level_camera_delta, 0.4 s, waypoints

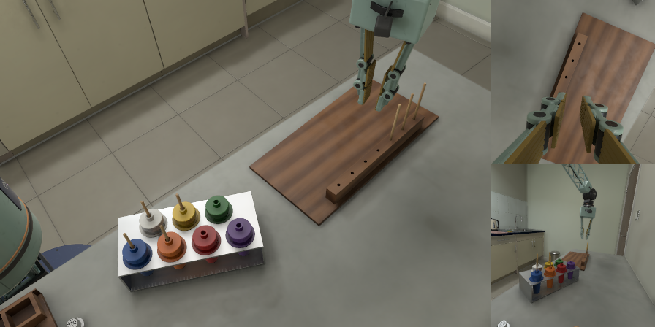R 201 608 630, -3 100 -1, -83 -2 56, 24. Base. Camera 1633, -7 79 61, 100 9 0

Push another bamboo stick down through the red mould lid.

R567526530501500497500
